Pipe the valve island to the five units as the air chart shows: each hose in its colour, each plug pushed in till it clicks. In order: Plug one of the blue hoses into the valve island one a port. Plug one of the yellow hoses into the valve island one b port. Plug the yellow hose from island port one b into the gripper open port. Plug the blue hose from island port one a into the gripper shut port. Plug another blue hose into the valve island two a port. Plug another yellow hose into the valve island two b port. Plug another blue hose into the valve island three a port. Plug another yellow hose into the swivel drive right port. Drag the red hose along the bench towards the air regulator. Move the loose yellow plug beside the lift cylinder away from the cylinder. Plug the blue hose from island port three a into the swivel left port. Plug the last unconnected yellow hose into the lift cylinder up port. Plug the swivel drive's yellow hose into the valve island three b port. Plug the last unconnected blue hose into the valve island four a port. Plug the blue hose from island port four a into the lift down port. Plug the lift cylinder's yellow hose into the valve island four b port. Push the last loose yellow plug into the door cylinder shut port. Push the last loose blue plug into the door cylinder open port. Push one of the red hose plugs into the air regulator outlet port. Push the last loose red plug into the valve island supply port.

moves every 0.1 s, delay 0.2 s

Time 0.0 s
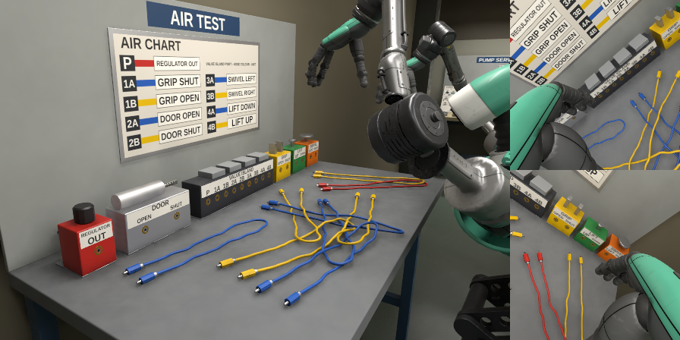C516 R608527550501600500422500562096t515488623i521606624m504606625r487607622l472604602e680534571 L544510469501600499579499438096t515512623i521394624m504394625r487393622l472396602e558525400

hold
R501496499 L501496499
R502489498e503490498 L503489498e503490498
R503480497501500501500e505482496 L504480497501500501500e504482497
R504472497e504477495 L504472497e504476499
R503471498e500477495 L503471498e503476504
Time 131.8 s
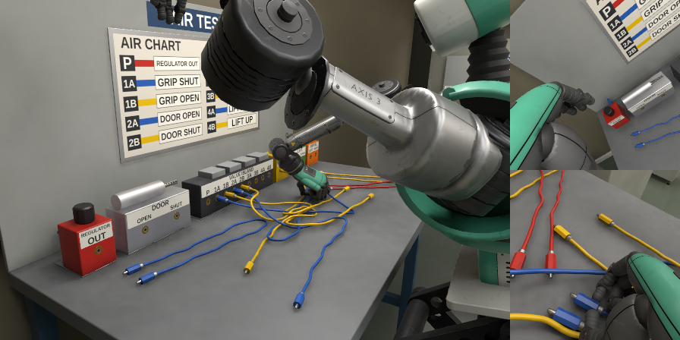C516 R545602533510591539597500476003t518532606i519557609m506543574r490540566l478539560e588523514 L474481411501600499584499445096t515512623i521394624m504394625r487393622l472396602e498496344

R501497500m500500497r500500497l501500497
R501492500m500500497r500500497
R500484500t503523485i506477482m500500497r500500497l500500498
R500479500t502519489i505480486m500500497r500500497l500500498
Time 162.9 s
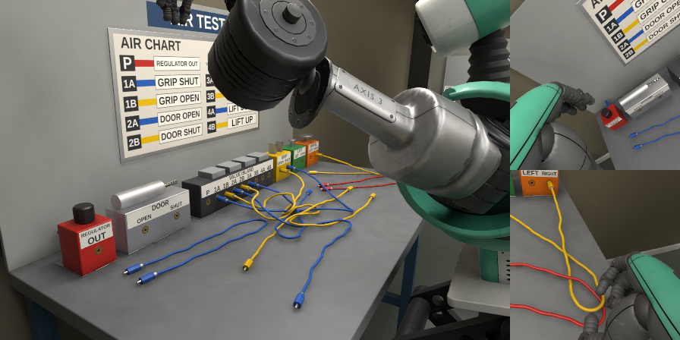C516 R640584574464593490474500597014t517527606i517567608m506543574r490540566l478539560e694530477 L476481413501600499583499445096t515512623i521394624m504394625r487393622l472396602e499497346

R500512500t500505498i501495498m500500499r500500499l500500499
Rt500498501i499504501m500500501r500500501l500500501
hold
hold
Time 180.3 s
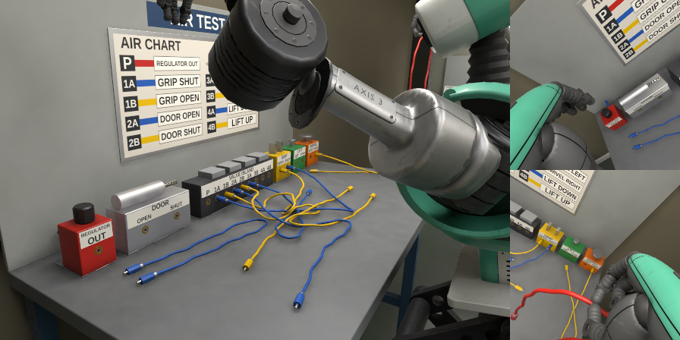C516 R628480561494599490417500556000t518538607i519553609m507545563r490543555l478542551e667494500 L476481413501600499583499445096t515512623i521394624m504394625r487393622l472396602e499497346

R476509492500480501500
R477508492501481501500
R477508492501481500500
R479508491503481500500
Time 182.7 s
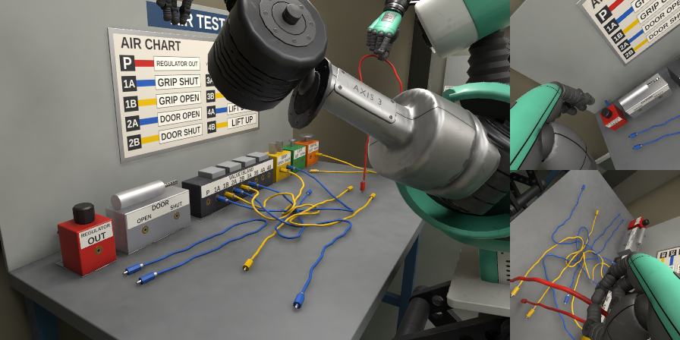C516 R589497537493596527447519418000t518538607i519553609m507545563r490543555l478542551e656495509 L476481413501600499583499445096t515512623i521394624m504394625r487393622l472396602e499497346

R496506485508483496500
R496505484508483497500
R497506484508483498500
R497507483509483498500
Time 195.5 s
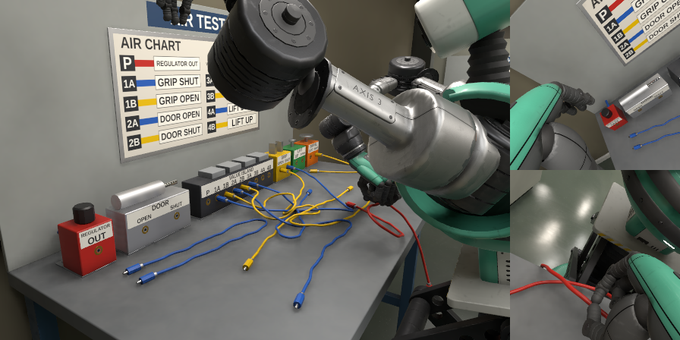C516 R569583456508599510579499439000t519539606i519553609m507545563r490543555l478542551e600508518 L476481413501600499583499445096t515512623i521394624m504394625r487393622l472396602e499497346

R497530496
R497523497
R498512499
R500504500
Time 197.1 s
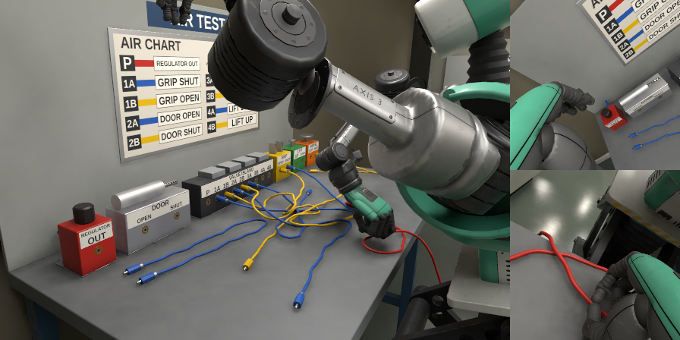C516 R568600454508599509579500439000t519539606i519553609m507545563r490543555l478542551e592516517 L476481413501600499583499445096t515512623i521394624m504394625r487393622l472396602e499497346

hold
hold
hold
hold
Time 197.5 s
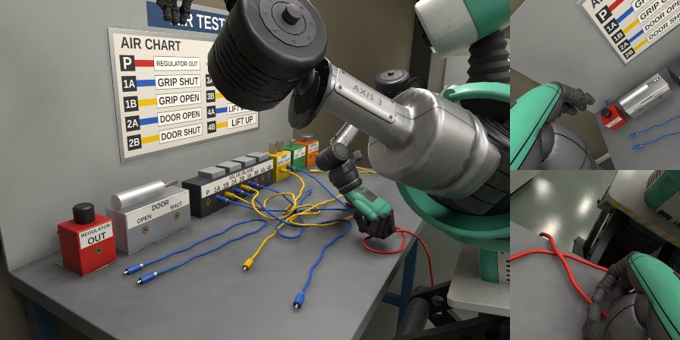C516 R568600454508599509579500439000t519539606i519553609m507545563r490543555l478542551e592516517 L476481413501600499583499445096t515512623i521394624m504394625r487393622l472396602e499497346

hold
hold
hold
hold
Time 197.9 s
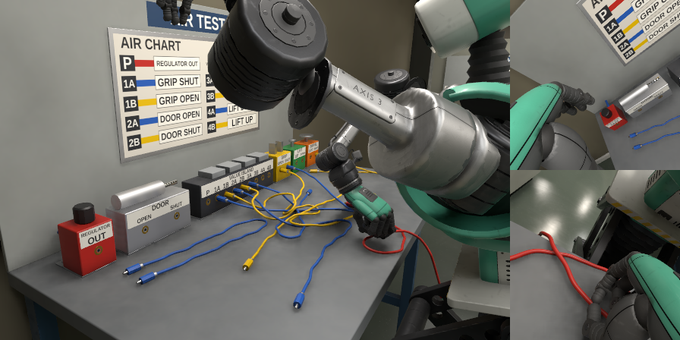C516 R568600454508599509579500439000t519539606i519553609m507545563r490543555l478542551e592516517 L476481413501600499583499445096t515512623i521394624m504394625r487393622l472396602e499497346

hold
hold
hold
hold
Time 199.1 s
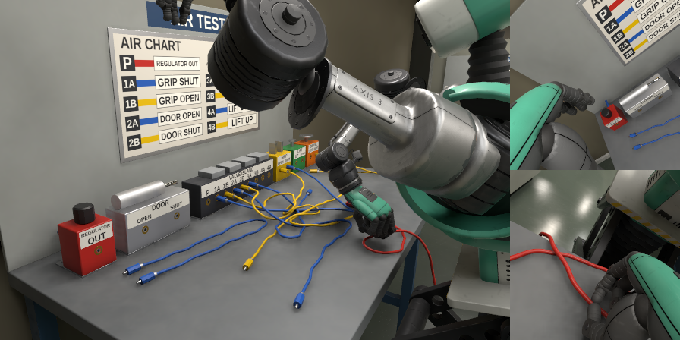C516 R568600454508599509579500439000t519539606i519553609m507545563r490543555l478542551e592516517 L476481413501600499583499445096t515512623i521394624m504394625r487393622l472396602e499497346

hold
R500488502
R500476503500501500500
R500467504
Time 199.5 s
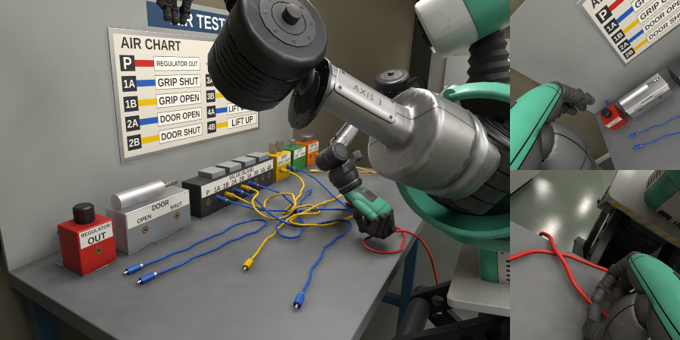C516 R568600454508599509579500439000t519539606i519553609m507545563r490543555l478542551e592516517 L476481413501600499583499445096t515512623i521394624m504394625r487393622l472396602e499497346

R500464505500501500500
R500462506500501500500
R499461506500501500500
R499461506500501500500
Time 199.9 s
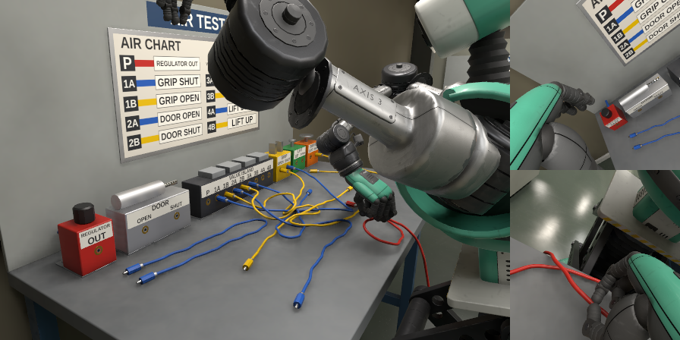C516 R568590455507599509579500438000t519539606i519553609m507545563r490543555l478542551e597511518 L476481413501600499583499445096t515512623i521394624m504394625r487393622l472396602e499497346

R500461506501502500500
R500462506502502501500
R500462506502501502500
R500462506502500502500
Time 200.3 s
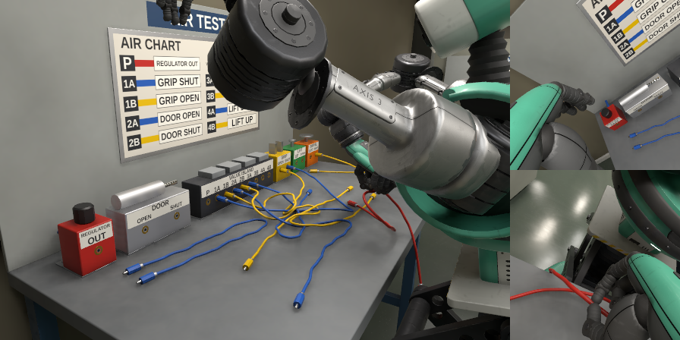C516 R568572458507599509577501436000t518539606i519553609m507545563r490543555l478542551e604504518 L476481413501600499583499445096t515512623i521394624m504394625r487393622l472396602e499497346

R501461506502501502500e513490499
R501462507503501502500
R501462507503501503500
R500462506503501503500
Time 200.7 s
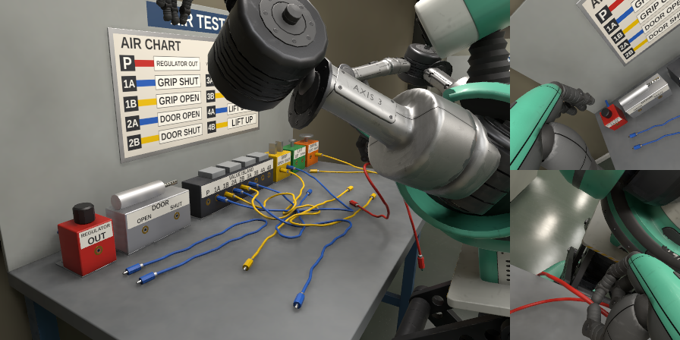C516 R567558461504599512576505436000t518539606i519553609m507545563r490543555l478542551e610499518 L476481413501600499583499445096t515512623i521394624m504394625r487393622l472396602e499497346

R500462506503500503500
R500462507503500503500
R501462507503501503500
R503463509504501503500
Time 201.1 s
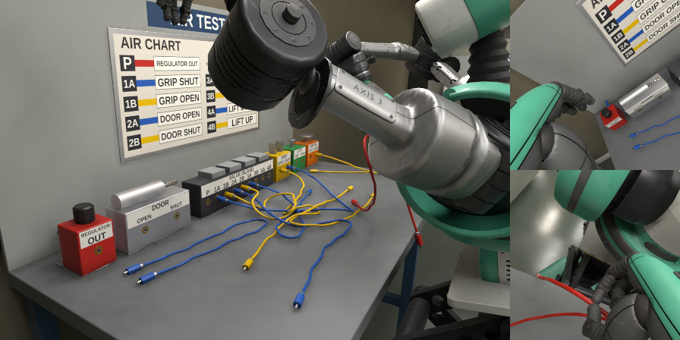C516 R567540464499599516575511435000t518539606i519553609m507545563r490543555l478542551e615494516 L476481413501600499583499445096t515512623i521394624m504394625r487393622l472396602e499497346

R505464511504501504500
R508467516505501505500
R512471521506502505500
R515477525506502506500
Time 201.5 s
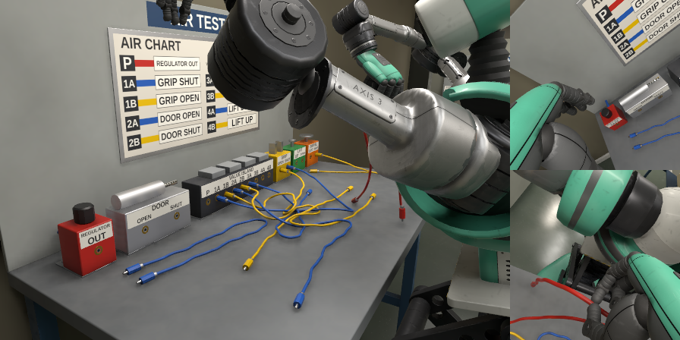C516 R568527467495598520574517435000t518539606i519553609m507545563r490543555l478542551e619489514 L476481413501600499583499445096t515512623i521394624m504394625r487393622l472396602e499497346

R518482527506502506500e537491492
R519485529507502507500e547481481
R520485529507503507500e550479474
R520486529507503507500e545484473
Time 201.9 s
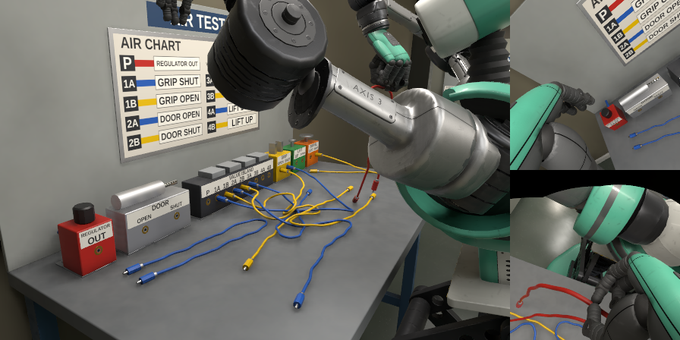C516 R573515478486595528570529435000t518539606i519553609m507545563r490543555l478542551e630488513 L476481413501600499583499445096t515512623i521394624m504394625r487393622l472396602e499497346

R520487529508502506500e541489474
R519487530508502506500e536492475
R519487531508502506500e532495476
R519487530508503507500e529499478
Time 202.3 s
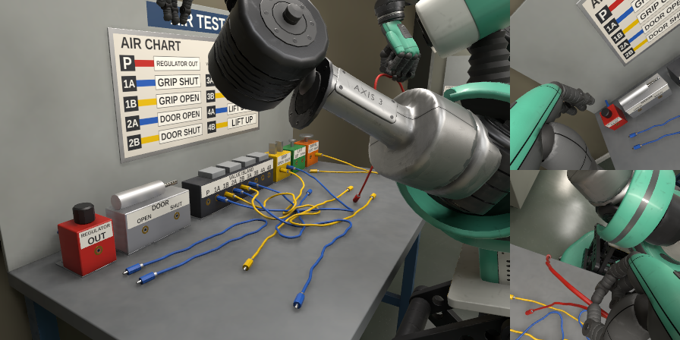C516 R580509489479591536564541435000t518539606i519553609m507545563r490543555l478542551e649481502 L476481413501600499583499445096t515512623i521394624m504394625r487393622l472396602e499497346

R519487530508503507500e525501481
R519487530507503506500e522503484
R519488529507502505500e519504487
R516490525507502504500e514505491
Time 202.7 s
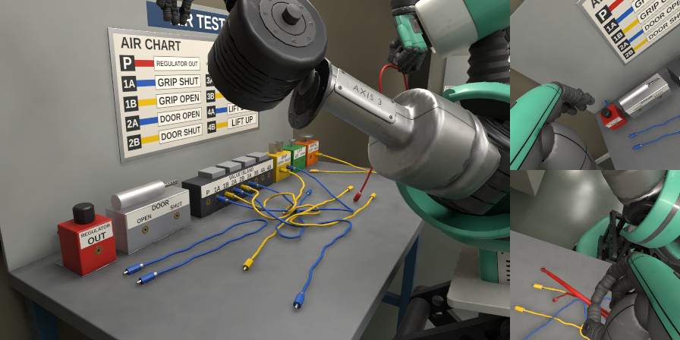C516 R588504502472584546558553438000t518539606i519553609m507545563r490543555l478542551e661481494 L476481413501600499583499445096t515512623i521394624m504394625r487393622l472396602e499497346

R511491519506502504500e510504494
R506495511e505502496
hold
hold
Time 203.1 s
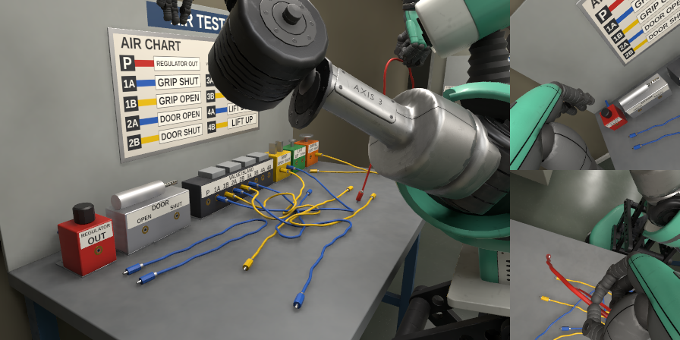C516 R595499515467577555551563442000t518539606i519553609m507545563r490543555l478542551e668484490 L476481413501600499583499445096t515512623i521394624m504394625r487393622l472396602e499497346

hold
hold
hold
hold
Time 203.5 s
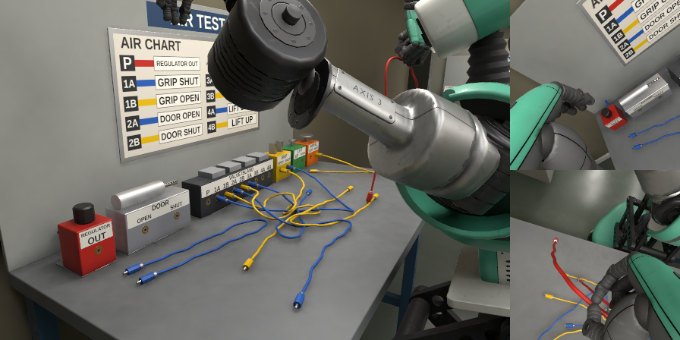C516 R596498516467576556550564442000t518539606i519553609m507545563r490543555l478542551e668484490 L476481413501600499583499445096t515512623i521394624m504394625r487393622l472396602e499497346

hold
hold
hold
hold
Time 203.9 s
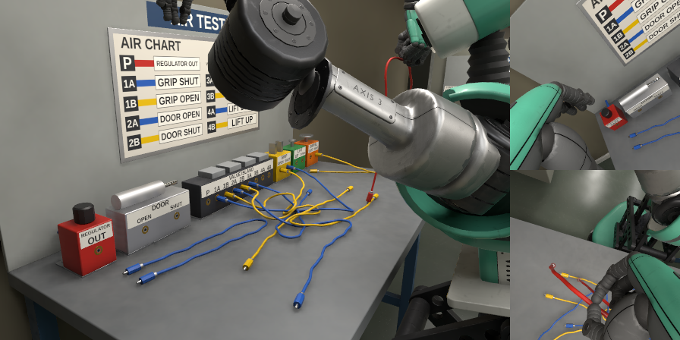C516 R596498516467576556550564442000t518539606i519553609m507545563r490543555l478542551e668484490 L476481413501600499583499445096t515512623i521394624m504394625r487393622l472396602e499497346

hold
hold
hold
hold
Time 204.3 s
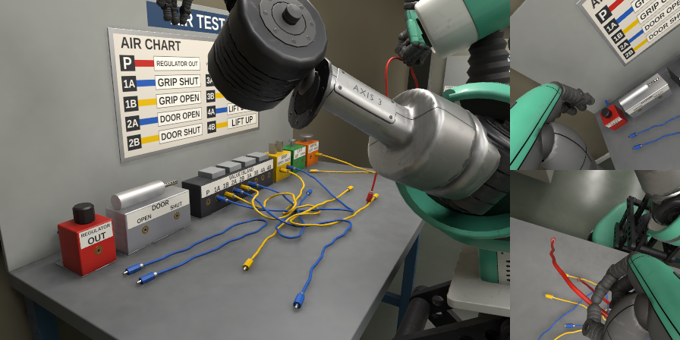C516 R596498516467576556550564442000t518539606i519553609m507545563r490543555l478542551e668484490 L476481413501600499583499445096t515512623i521394624m504394625r487393622l472396602e499497346

hold
hold
hold
hold
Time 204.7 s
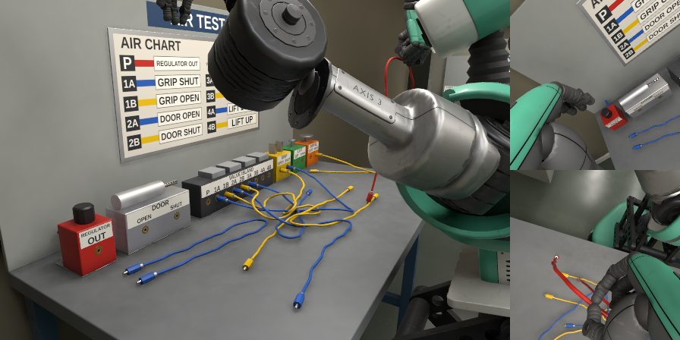C516 R596498516467576556550564442000t518539606i519553609m507545563r490543555l478542551e668484490 L476481413501600499583499445096t515512623i521394624m504394625r487393622l472396602e499497346

hold
hold
hold
hold
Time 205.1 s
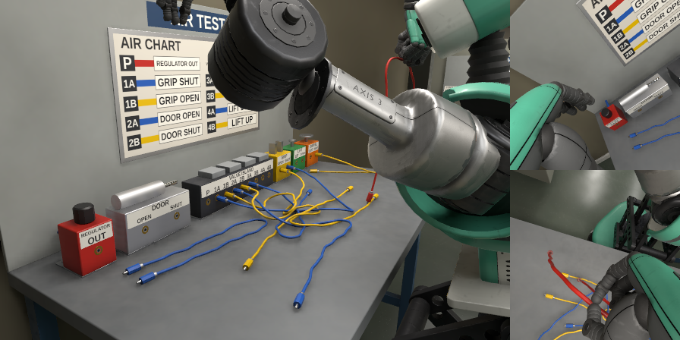C516 R596498516467576556550564442000t518539606i519553609m507545563r490543555l478542551e668484490 L476481413501600499583499445096t515512623i521394624m504394625r487393622l472396602e499497346

hold
hold
hold
hold
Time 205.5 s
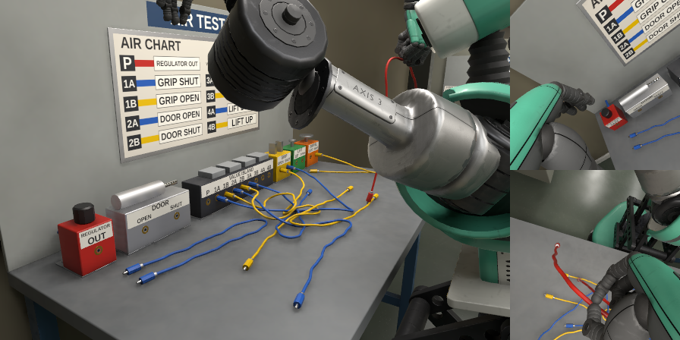C516 R596498516467576556550564442000t518539606i519553609m507545563r490543555l478542551e668484490 L476481413501600499583499445096t515512623i521394624m504394625r487393622l472396602e499497346

hold
R492507503497497497500
R483515506494494494500
R477521508491493491500
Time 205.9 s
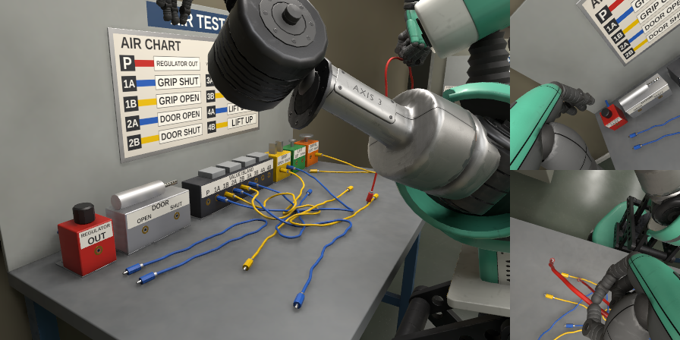C516 R596498516467576556550564442000t518539606i519553609m507545563r490543555l478542551e668484490 L476481413501600499583499445096t515512623i521394624m504394625r487393622l472396602e499497346

R476524507491493491500
R479527503492494491500
R483529497493495492500
R486530492493496493500e483495506
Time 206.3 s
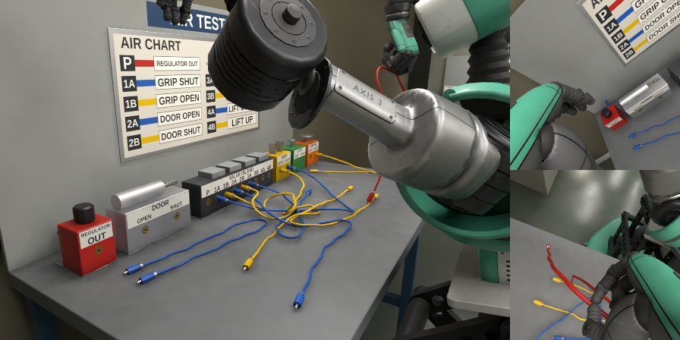C516 R589505518470584546560554441000t518539606i519553609m507545563r490543555l478542551e659480494 L476481413501600499583499445096t515512623i521394624m504394625r487393622l472396602e499497346

R488531488493497493500e485495505
R489530486494497493500e484496505
R489529485494497493500e483496505
R487526482495498494500e481497506
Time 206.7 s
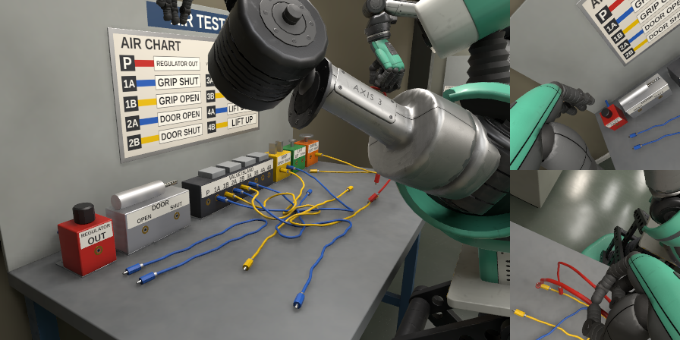C516 R582519515479592534570538440000t518539606i519553609m507545563r490543555l478542551e651478497 L476481413501600499583499445096t515512623i521394624m504394625r487393622l472396602e499497346

R486522478495499494500e479501510
R486518474495500494500e478503512
R485516472495500495500e477504512
R485515472495500495500e475503509
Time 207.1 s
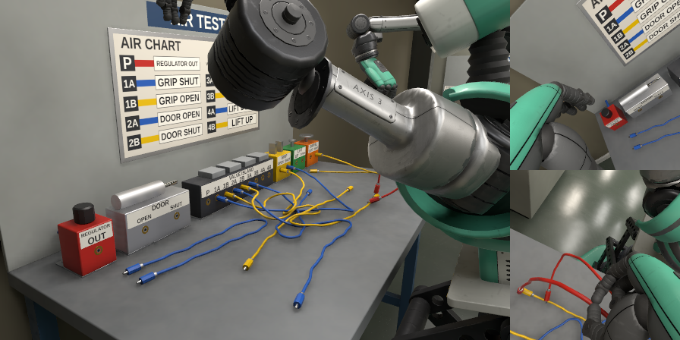C516 R577530508486595527575528440000t518539606i519553609m507545563r490543555l478542551e643477500 L476481413501600499583499445096t515512623i521394624m504394625r487393622l472396602e499497346

R485516472495500495500e474506511
R486517473495501495500e474510513
R486518474495502495500e475512514
R488521475496504496500e476516515
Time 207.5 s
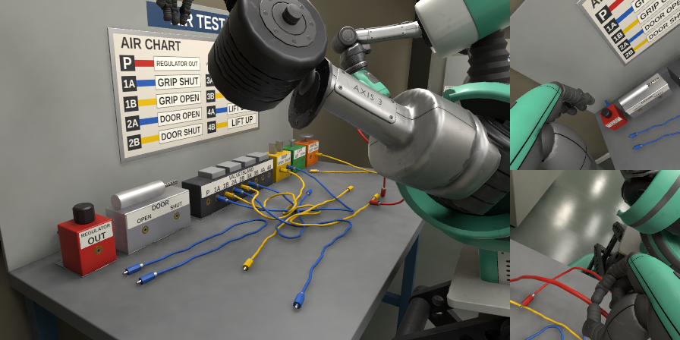C516 R571538495495598520577516438000t518539606i519553609m507545563r490543555l478542551e633478504 L476481413501600499583499445096t515512623i521394624m504394625r487393622l472396602e499497346

R488523476497505497500e478518515
R489525478497506498500e480520514
R490526479497507498500e481522514
R490526479497508499500e482523513
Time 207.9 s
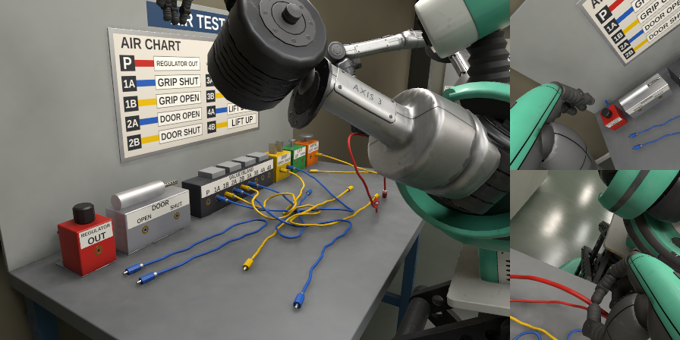C516 R566546484503599515575508434000t518539606i519553609m507545563r490543555l478542551e622484510 L476481413501600499583499445096t515512623i521394624m504394625r487393622l472396602e499497346

R490526479498508499500e482523512
R490527478498507499500e481525511
R490527478498507499500e481521507
R491527479498508499500
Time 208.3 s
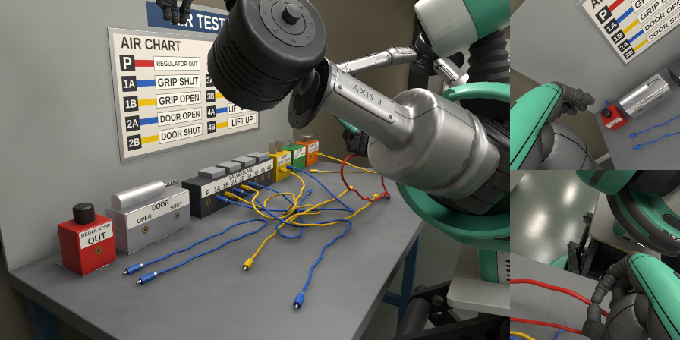C516 R562557475507599511568503427000t518539606i519553609m507545563r490543555l478542551e614493515 L476481413501600499583499445096t515512623i521394624m504394625r487393622l472396602e499497346

R491527481498508499500
R492528481499508500500
R492529481499508500500
R493530481499508501500
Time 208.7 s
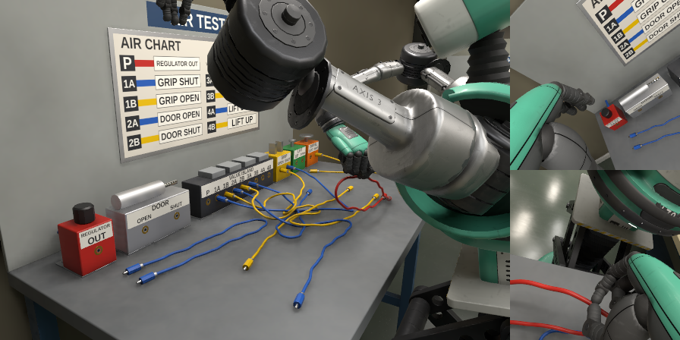C516 R558569466510599508560500420000t518539606i519553609m507545563r490543555l478542551e606499517 L476481413501600499583499445096t515512623i521394624m504394625r487393622l472396602e499497346

R493530482500509501500e487520503
R493530483500509501500e487522503
R493529483500509501500
R492530484500508501500
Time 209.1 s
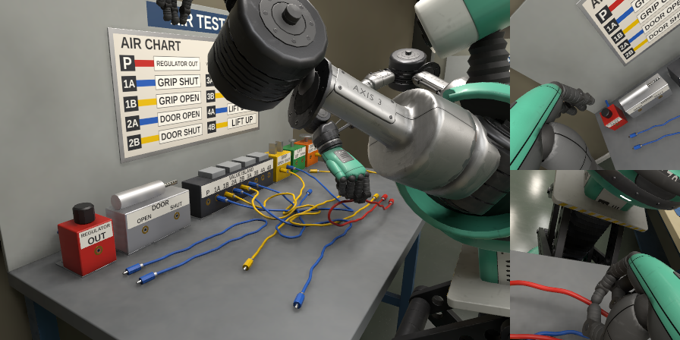C516 R555581458511599506550500413000t518539606i519553609m507545563r490543555l478542551e599504516 L476481413501600499583499445096t515512623i521394624m504394625r487393622l472396602e499497346

R493531485500507500500e487519500
R493527488499506500500e489525501
R495521492499504501500e494523502
R498512496500502501500e498515502
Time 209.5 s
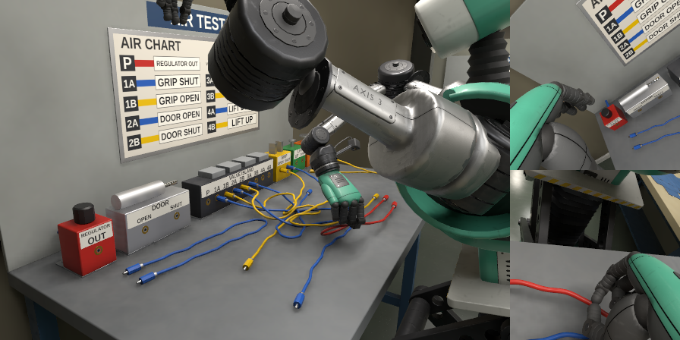C516 R552594452512599505540500408000t518539606i519553609m507545563r490543555l478542551e593511516 L476481413501600499583499445096t515512623i521394624m504394625r487393622l472396602e499497346

R500504498500501501500e500506501
hold
hold
hold
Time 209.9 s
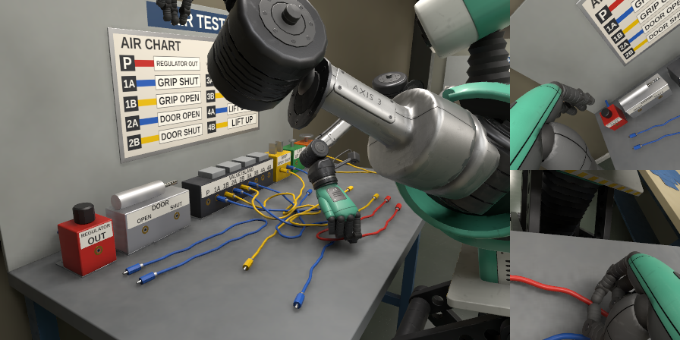C516 R550600449511599504536500407000t518539606i519553609m507545563r490543555l478542551e591518517 L476481413501600499583499445096t515512623i521394624m504394625r487393622l472396602e499497346

hold
R500499501t500509496i502491494m500499501r500500501l500500501
R501499501500500499500t498495505i499505503m500499505r500498503l501498504
Rt497477510i497524508m500499508r500498506l501498506
Rt496473510i496530508m500499509r500498509l501498506
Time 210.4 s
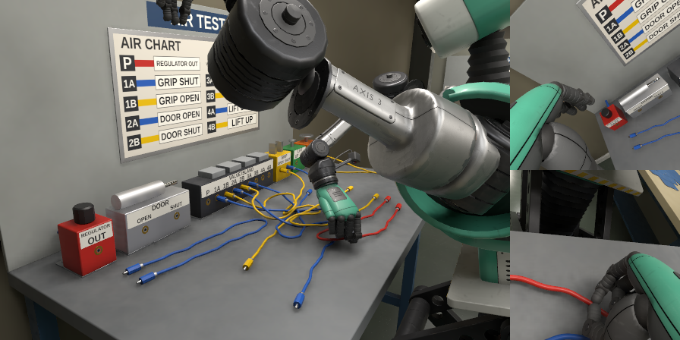C516 R551600449511599504536500407000t518539607i519554609m507545563r490543556l478542551e591518517 L476481413501600499583499445096t515512623i521394624m504394625r487393622l472396602e499497346

Ri498525505m500499507l500499504
Rt498488501l500499503
R501499500t499493500l500500502
R501498500t499494500i500501500
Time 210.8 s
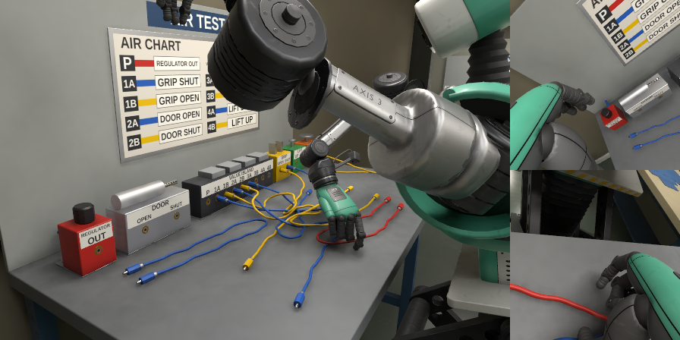C516 R551600449512599504536500407035t514513617i515583618m507543573r490540565l479539558e591518517 L476481413501600499583499445096t515512623i521394624m504394625r487393622l472396602e499497346

R499493500501500499500t500498500
R498486499t502499500e501497500
R498476499t502501500
R500467499499500501500
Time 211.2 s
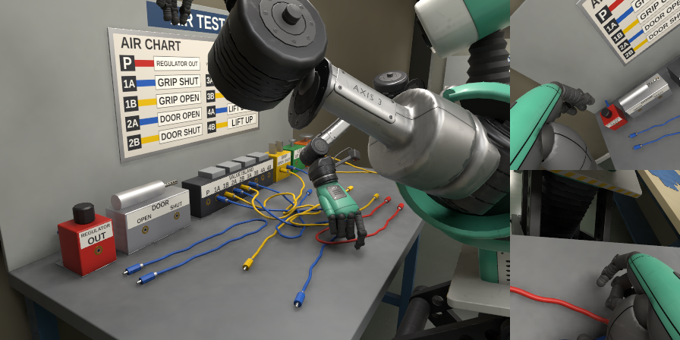C516 R551599449513599505536500407042t513508617i515585618m507543574r490540566l479539560e591517517 L476481413501600499583499445096t515512623i521394624m504394625r487393622l472396602e499497346

R501457500
R501451500499500501500
R501448499
R500449499500500500500
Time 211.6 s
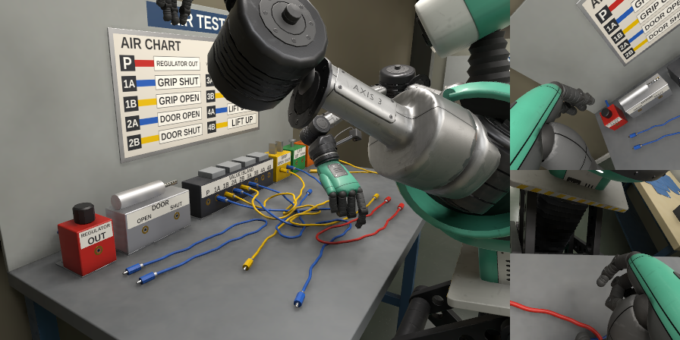C516 R550583449512599504536500407041t515509617i515585618m507543574r490540566l479539560e595513517 L476481413501600499583499445096t515512623i521394624m504394625r487393622l472396602e499497346

R500452500
R500458500
R501468500
R501478500
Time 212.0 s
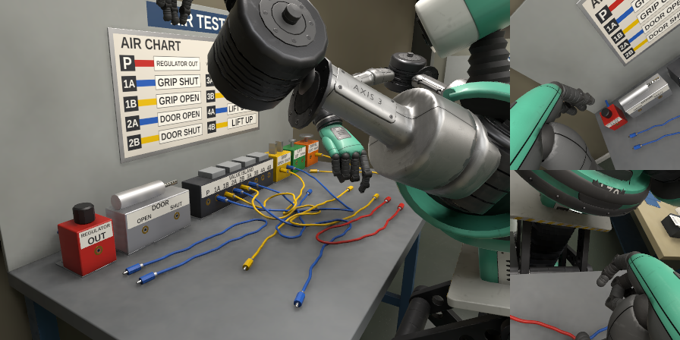C516 R550563449511599504536500407041t515509617i515585618m507543574r490540566l479539560e599505517 L476481413501600499583499445096t515512623i521394624m504394625r487393622l472396602e499497346

R500489500
hold
R500500500
hold
